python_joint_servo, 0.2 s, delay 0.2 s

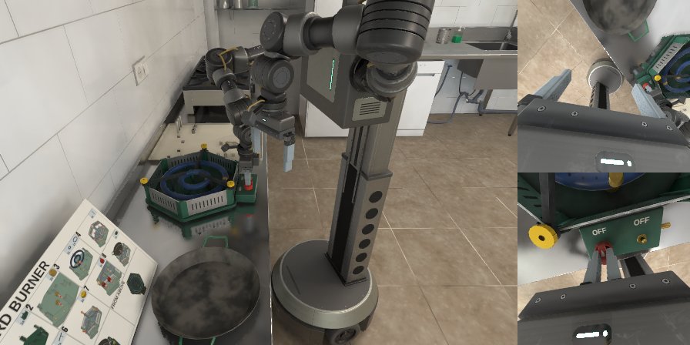R joints 84 -3 -116 99 -65 -9 32, 400 -3 91, -1 0 -100, -36 -93 0, 11. L joints 132 48 -120 128 -75 23 -172, 418 323 384, 0 0 -100, 38 -93 0, 110. Torso joints 870. Base. Camera 643 986 790, -23 -81 -54, -96 28 -1
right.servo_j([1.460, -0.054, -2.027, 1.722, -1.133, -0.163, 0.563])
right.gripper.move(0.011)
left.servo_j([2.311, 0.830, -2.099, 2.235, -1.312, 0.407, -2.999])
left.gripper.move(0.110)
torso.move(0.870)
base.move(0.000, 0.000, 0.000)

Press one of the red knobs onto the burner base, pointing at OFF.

right.servo_j([1.447, -0.056, -2.035, 1.703, -1.124, -0.168, 0.547])
right.gripper.move(0.000)
left.servo_j([2.310, 0.829, -2.100, 2.232, -1.311, 0.407, -3.001])
